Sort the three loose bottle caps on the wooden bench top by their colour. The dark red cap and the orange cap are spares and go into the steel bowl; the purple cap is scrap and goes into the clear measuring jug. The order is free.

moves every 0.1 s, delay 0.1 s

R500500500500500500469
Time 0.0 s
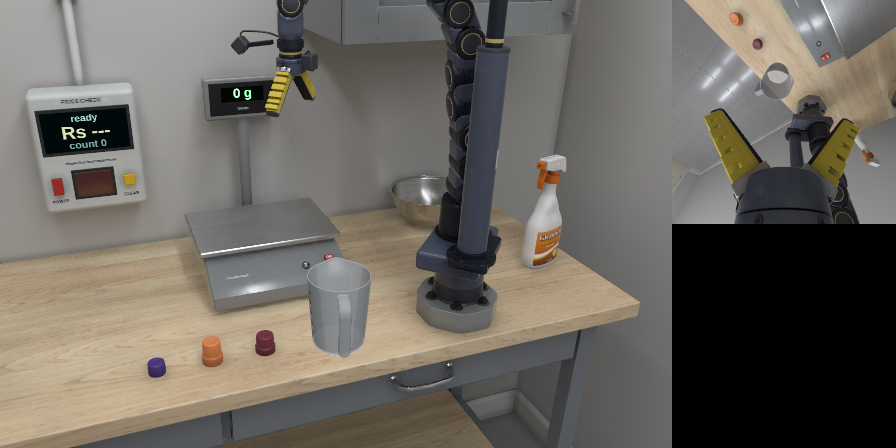C525 R483567524499600500542501591088e530512531

R495506497500499500500
R489516492500498500500
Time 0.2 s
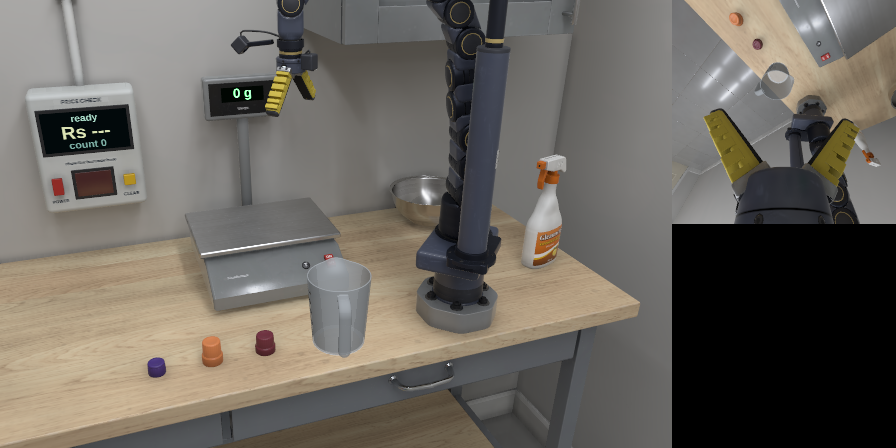C525 R482568524499600500542501591088e530512531

R482525488500497501500
R477532485500496502500
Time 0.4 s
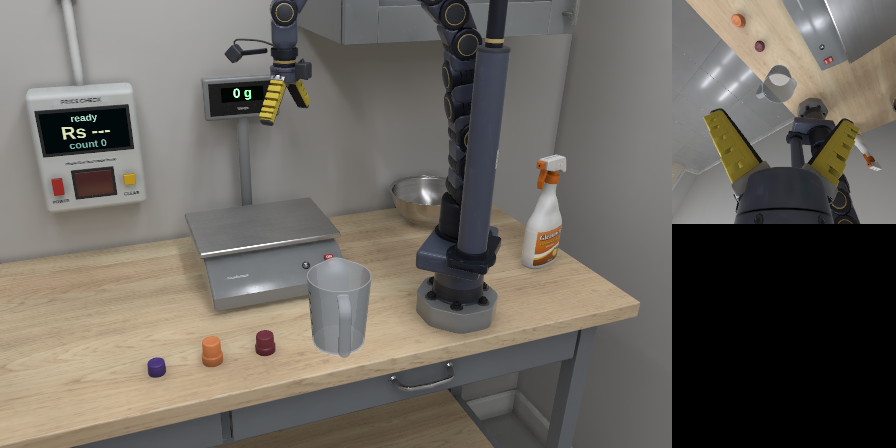C525 R479572522499600500540501592088e527513529

R473536482500495502500
R472538481499494501500
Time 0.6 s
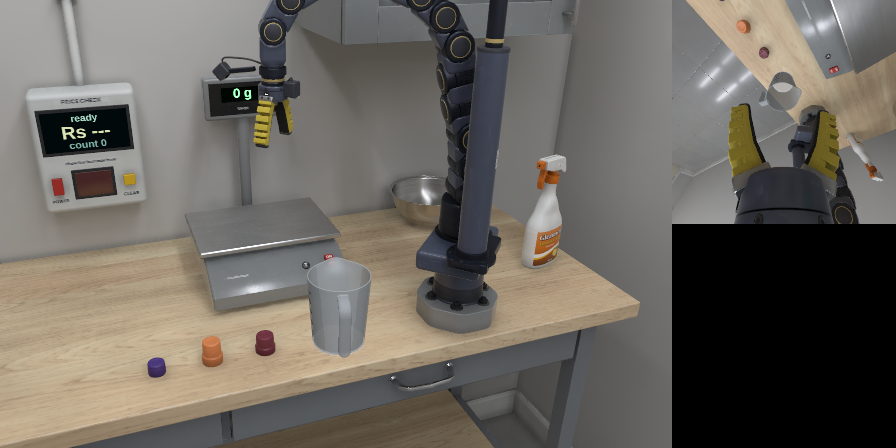C525 R472582517498600500536501593059e518519525

R472537481499495502500
R472537481500495502500
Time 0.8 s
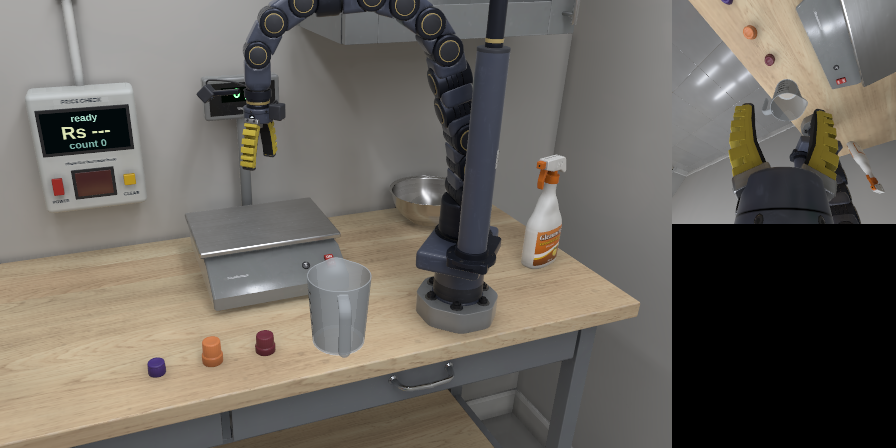C525 R467588514498600499533502594058e515521524

R471537481499495503500
R472538481499495502500
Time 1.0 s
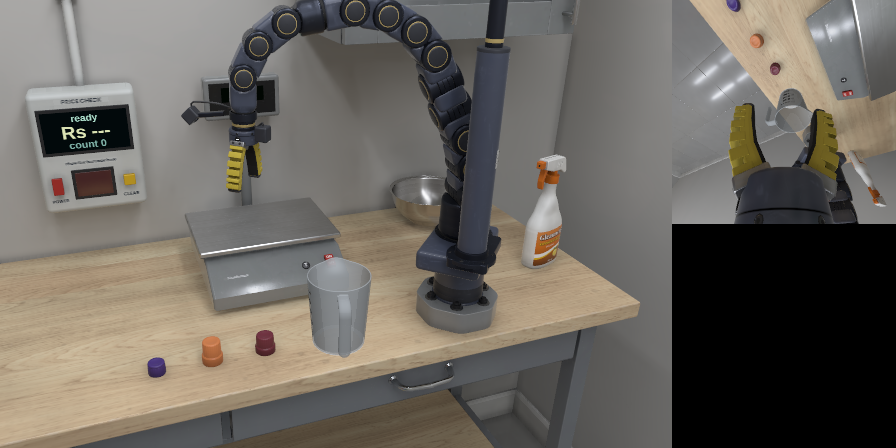C525 R459599509496600499529502596058e504529519

R472538481500495502500
R472539480500494502500
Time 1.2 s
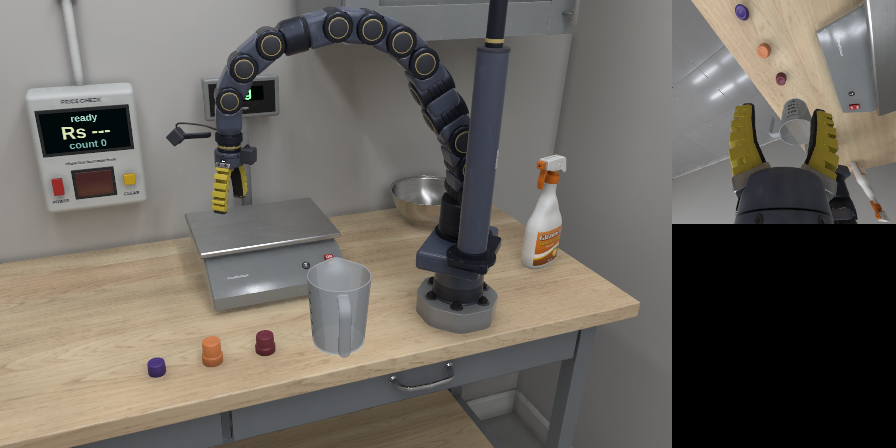C525 R454605505495600499526503597058e501532518

R471537480499494502500
R472536481499495502500
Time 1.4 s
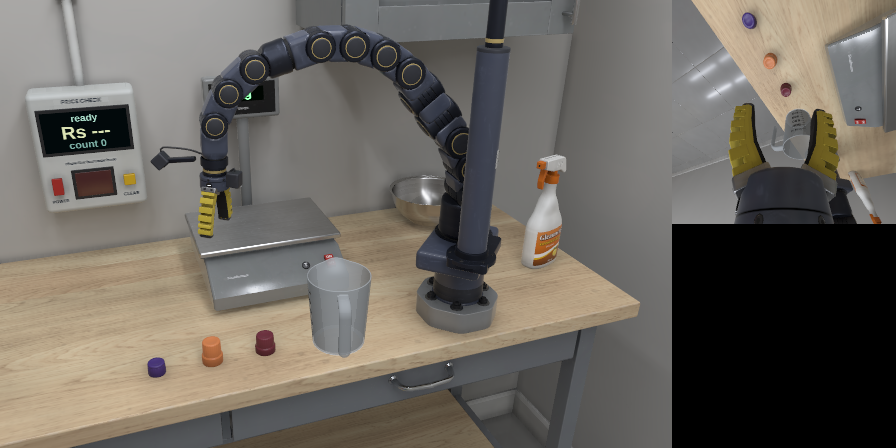C525 R446616500494600498520503598058e491543513

R472538481499495502500
R472538481500495502500
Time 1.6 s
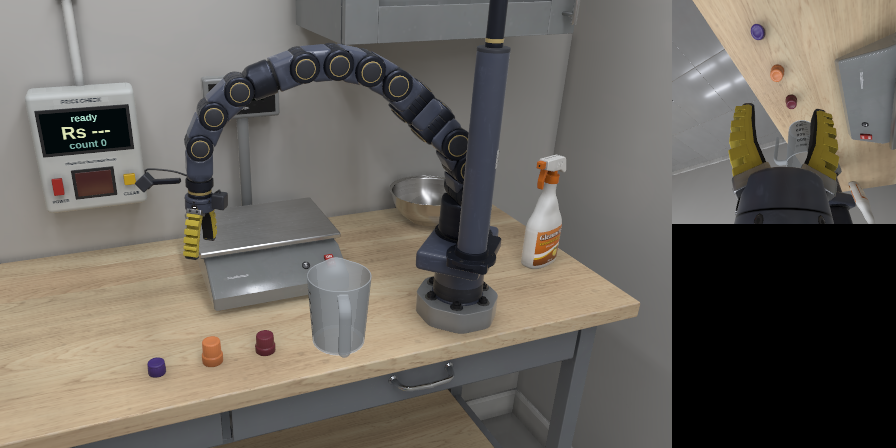C525 R442622497493600498517504598058e488547511

R472539482500495502500
R473538482499495502500
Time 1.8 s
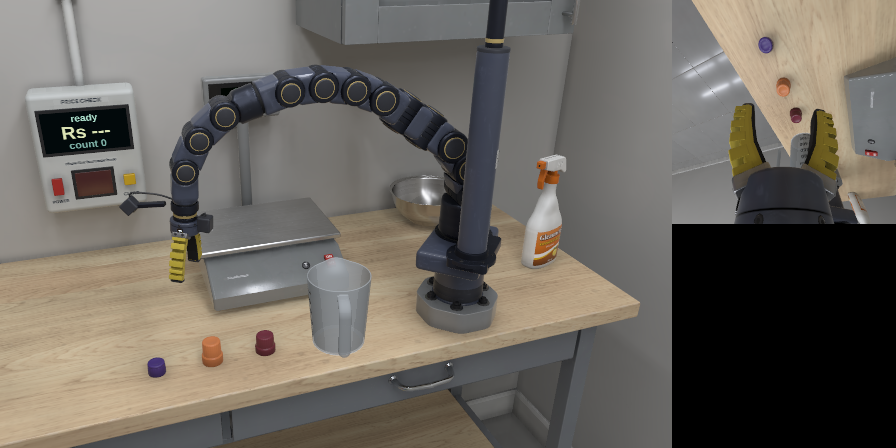C525 R436631492492600498513503599058e482556508

R474538483499495502500
R475540484500495502500
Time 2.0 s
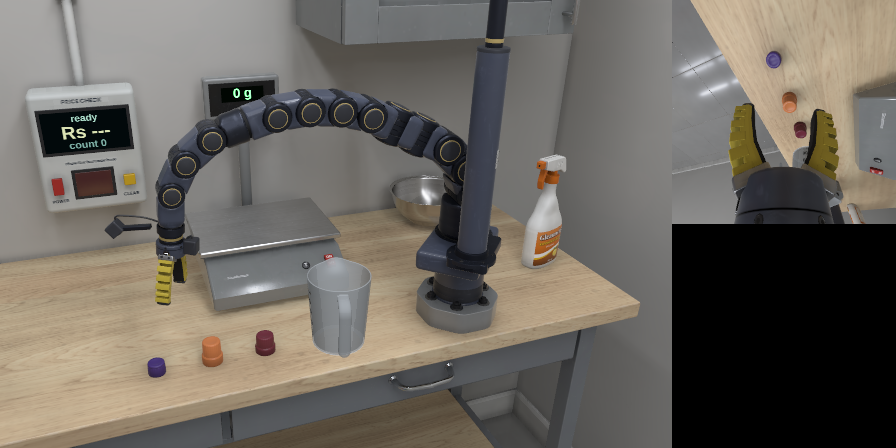C525 R428642488491600497509504600058e474572505

R479538487500495502500
R485535490499496502500
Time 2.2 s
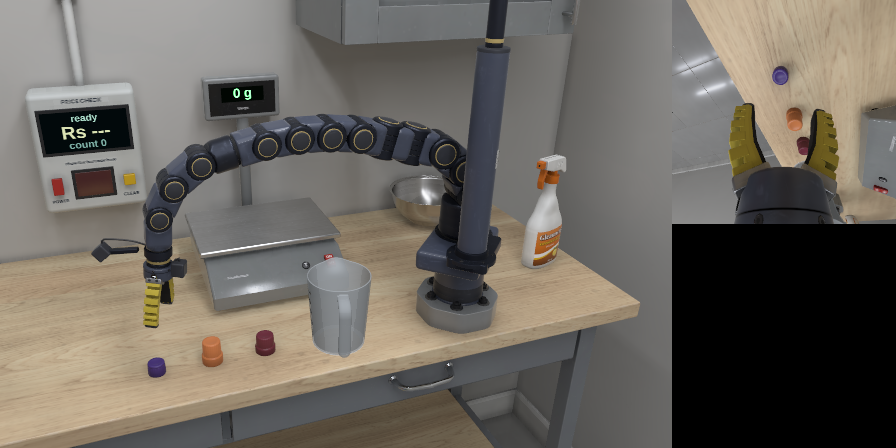C525 R425648485491600497506504600058e472577504

R491527495500497501500
R496520499
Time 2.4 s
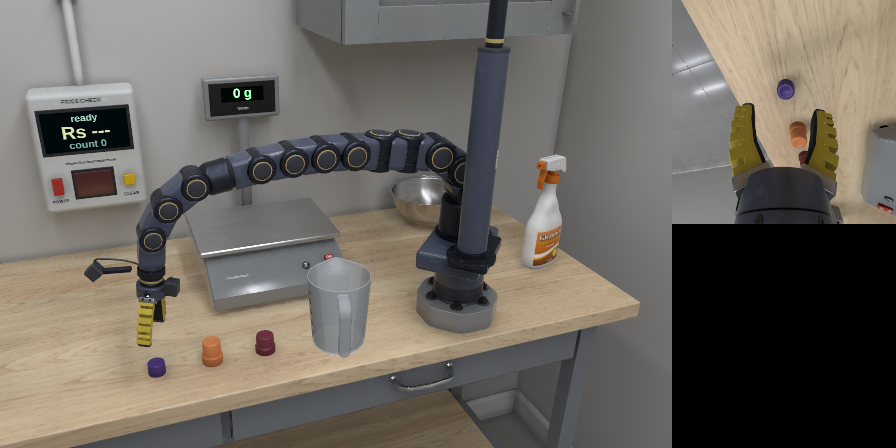C525 R422656483490599496503504600058e470587502

R498511500500499501500
hold
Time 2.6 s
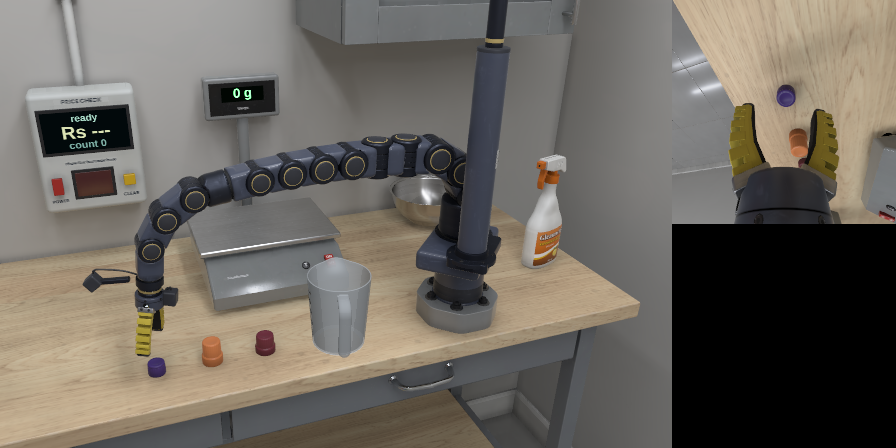C525 R421659483490599496502504600058e469593502

R500501500
hold
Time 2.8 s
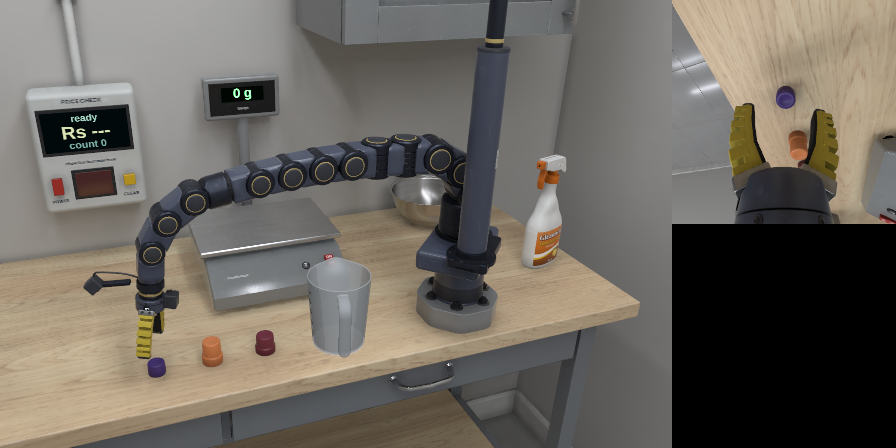C525 R421660483489599496501504600058e469593502

hold
R501506500
R501515501
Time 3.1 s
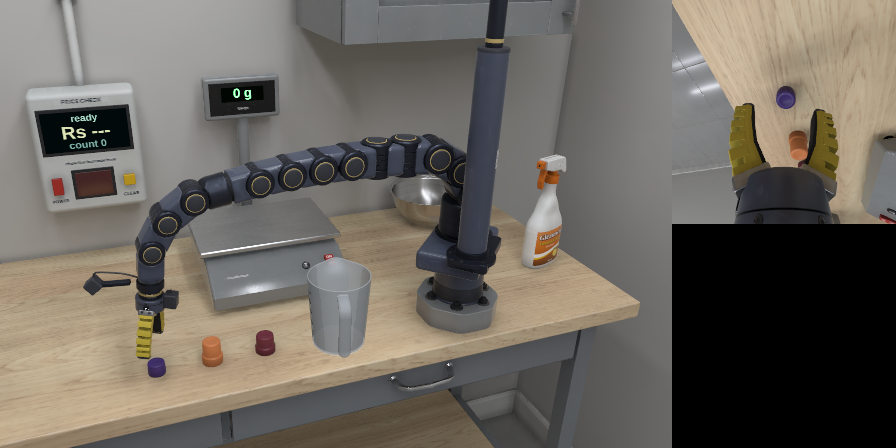C525 R421660483489599496501504600058e469594502

R501522501
R501523501500500499500
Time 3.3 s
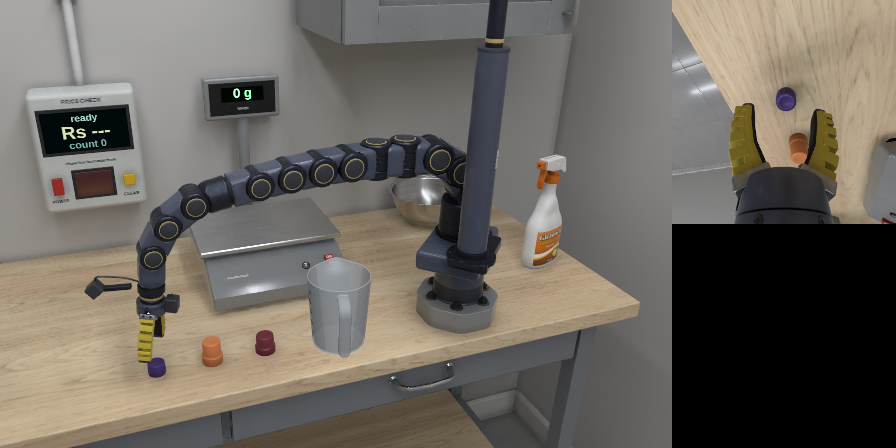C525 R421663483490599496501504600058e469596502

R501520501
R501516501
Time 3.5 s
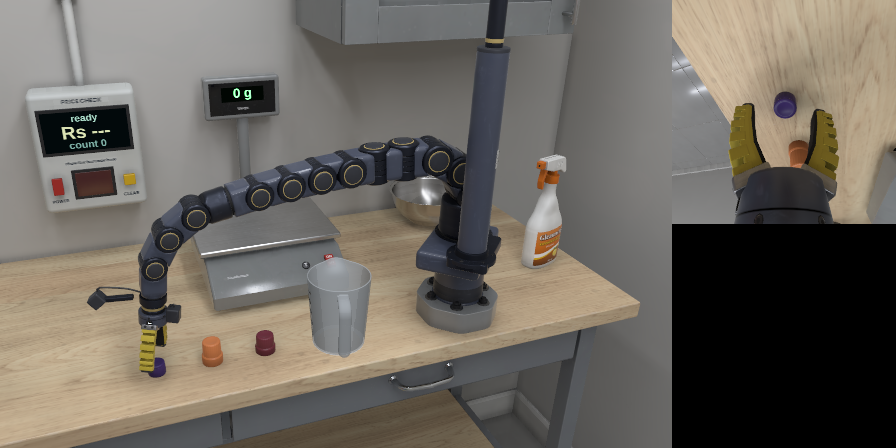C525 R422669483491599497501504600058e468603502

R500509500
hold
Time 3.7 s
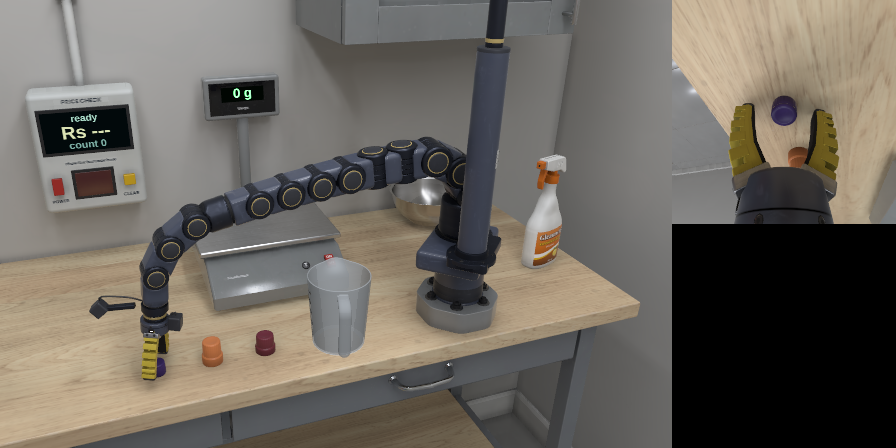C525 R422673484491600497501504600058e468605502

hold
R500499500500500500460
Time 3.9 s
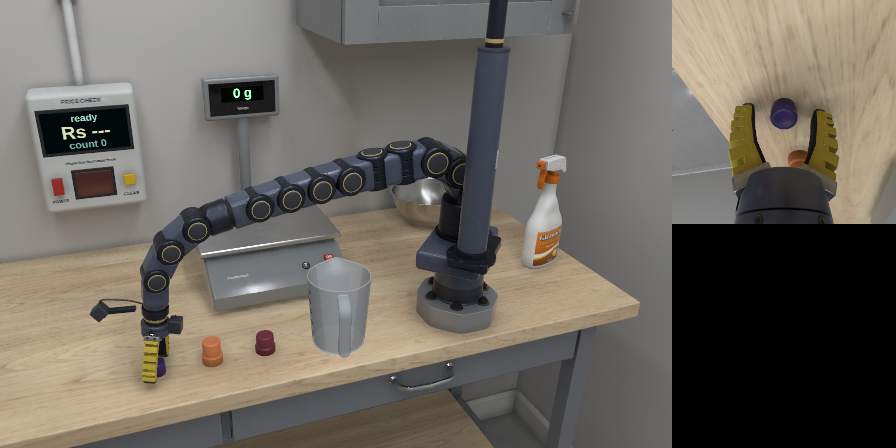C525 R422673484491599497501504600058e468605502

R500499500500500500460
R500500500500500500460
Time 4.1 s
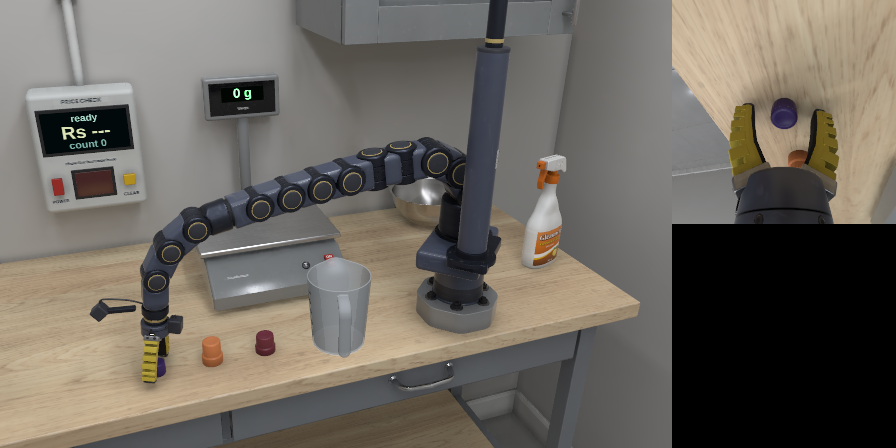C525 R422673483491599497501504600058e468605502

R500500500500500500460
R500500500500500500490
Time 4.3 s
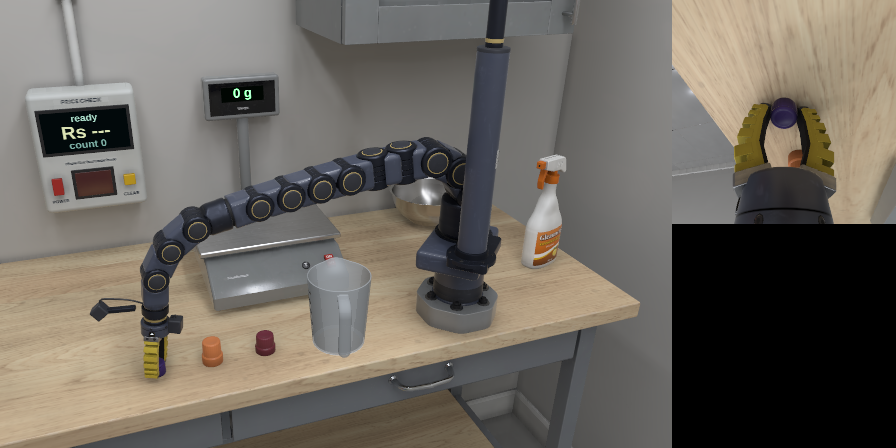C525 R422673483491599497501504600027e468604502

R500501500500500500490
R500501500500500500490
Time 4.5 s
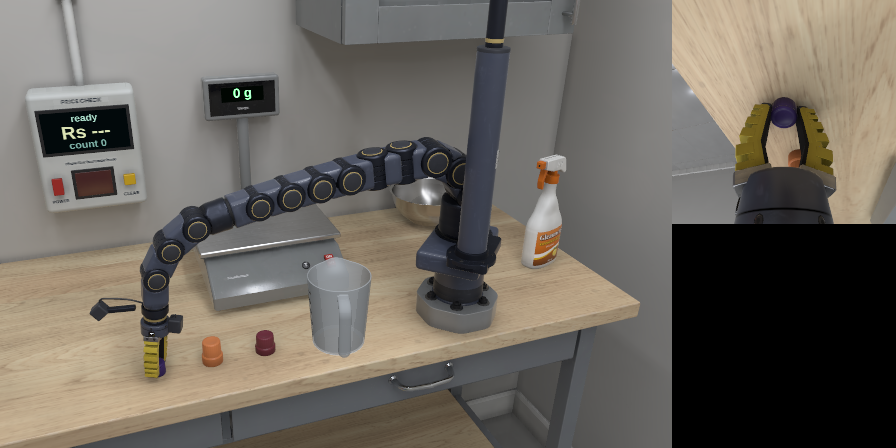C525 R422672483491599497501504600027e468604502

R500501500500500500490
hold
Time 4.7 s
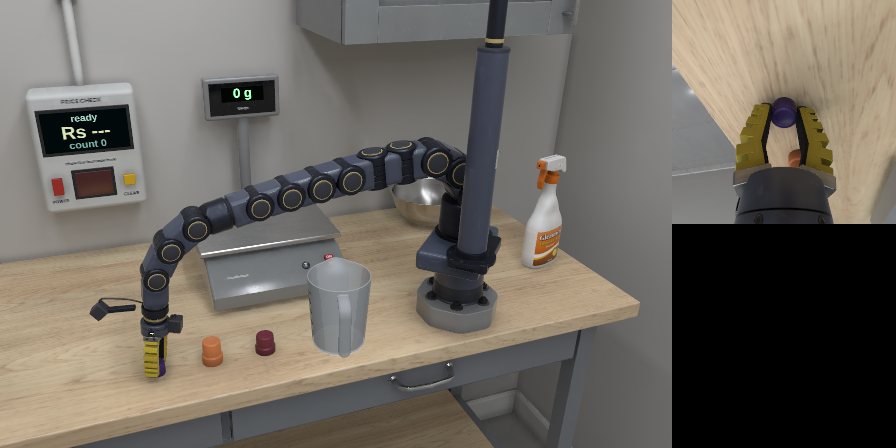C525 R422672483490599497501503600026e468604502

hold
hold
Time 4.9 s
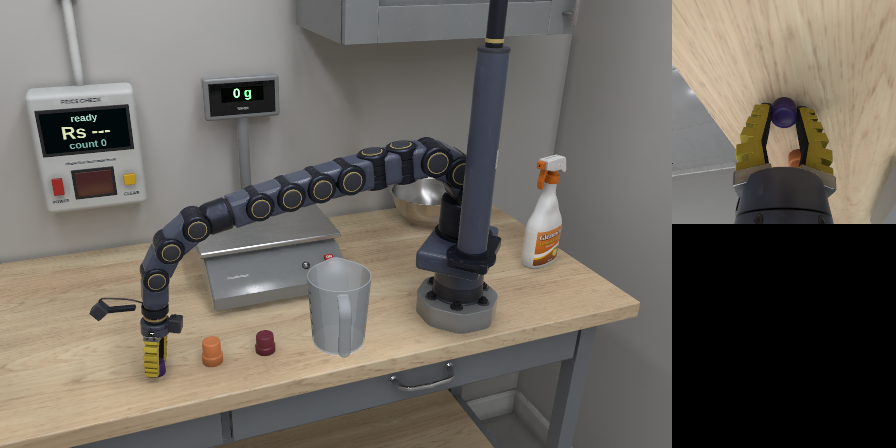C525 R422672483490599497501503600026e468604502

hold
hold
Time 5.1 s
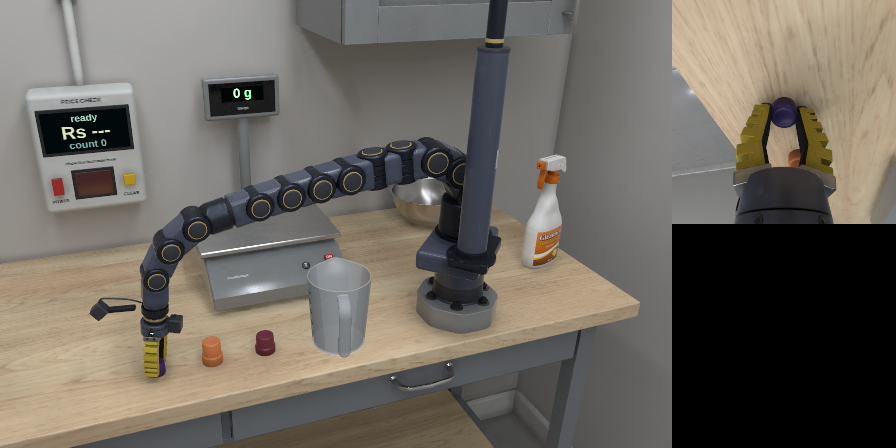C525 R422672483490599497501503600025e468604502

R501488501
R504473502
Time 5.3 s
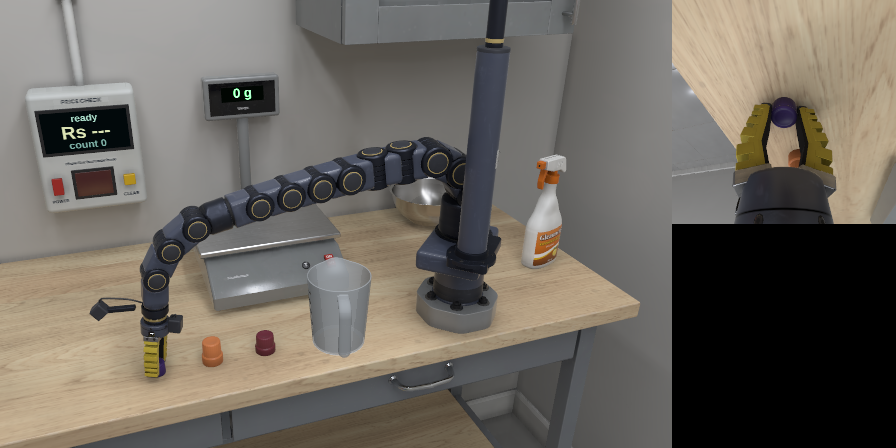C525 R422672483490599497501503600025e468604502

R511462504500501499490
R518456505501502498500
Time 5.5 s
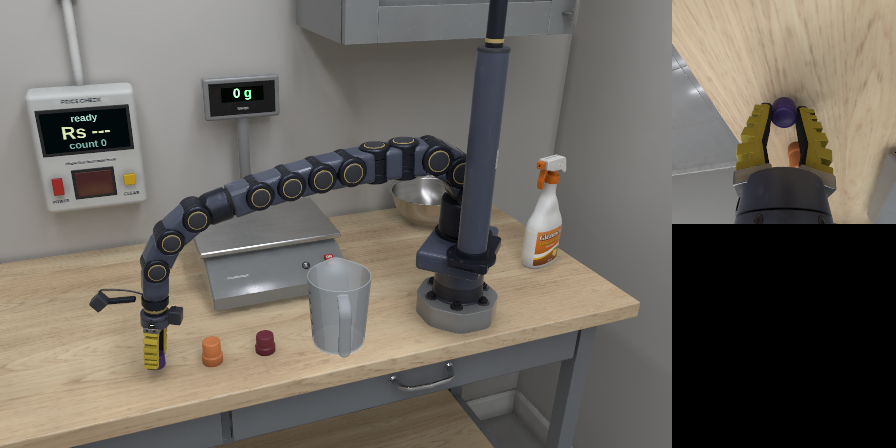C525 R423667484490599497501504600025e469597503

R527459508501503497500
R534464510501504496500
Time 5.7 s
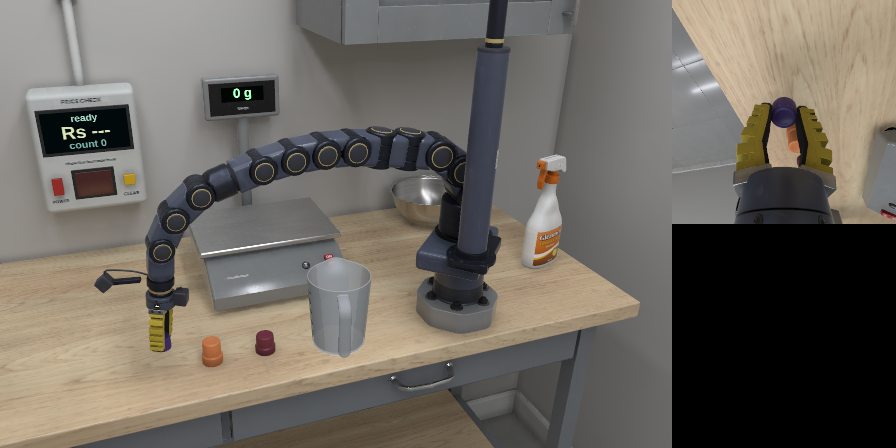C525 R428655486491600497503503600025e473579503

R540468512501504496500
R544472513501505496500
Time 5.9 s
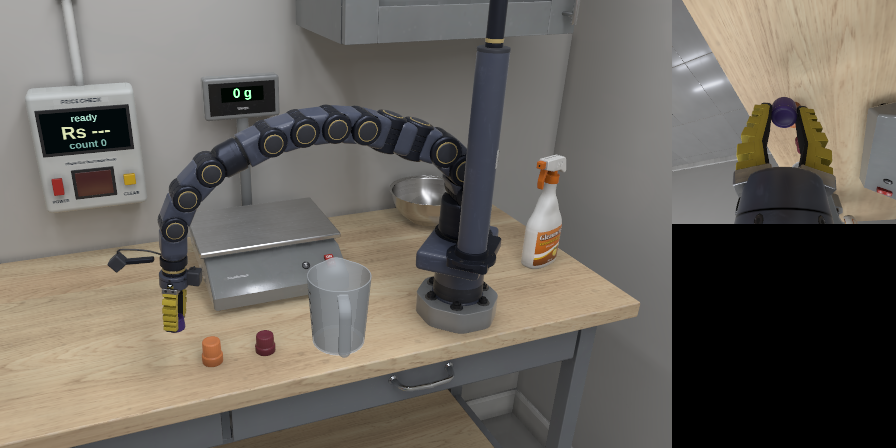C525 R436647488494600498507503600025e479568504

R547476513502505496500
R549479514502505495500
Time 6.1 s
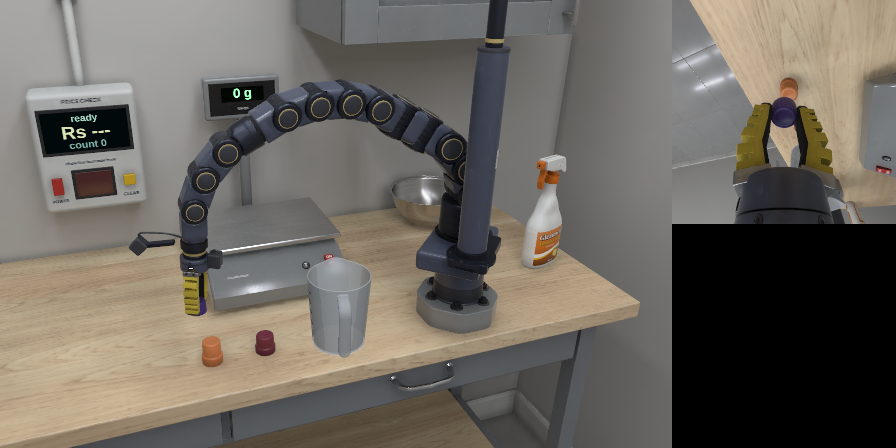C525 R443643490495600498510502600025e482563504

R549482514502505495500
R550484515502505495500e530472508
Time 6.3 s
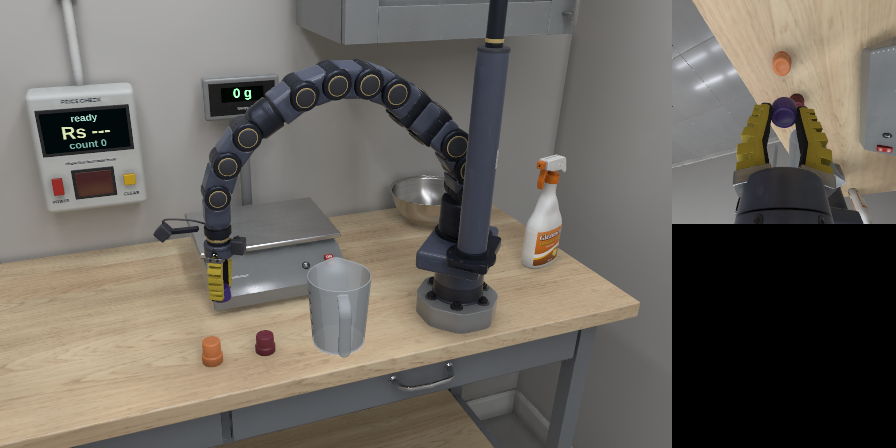C525 R454638493498600500513501599025e489555505

R551486516502505496500
R551488515502504496500
